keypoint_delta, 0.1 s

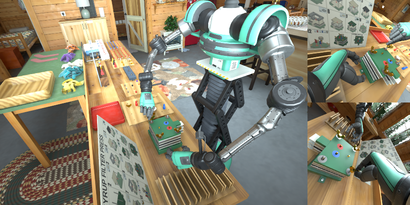R -59 584 680, -16 98 -15, 22 -11 -97, 0, tips 15 39 124, 16 52 126, 6 45 63, -11 43 56, -22 42 51. L 75 632 499, -2 56 83, 97 -17 14, 45, tips 15 -17 124, 24 -77 125, 7 -77 125, -10 -40 66, -21 -40 59. Base. Camera 719, -3 58 81, 100 5 0

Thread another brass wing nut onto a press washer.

R504500501493498499493499499t502514495i503484494m500500500r500500500l500500500 L500500500504499501496501499t500500500m500500500r500500500l500500499 B500500500
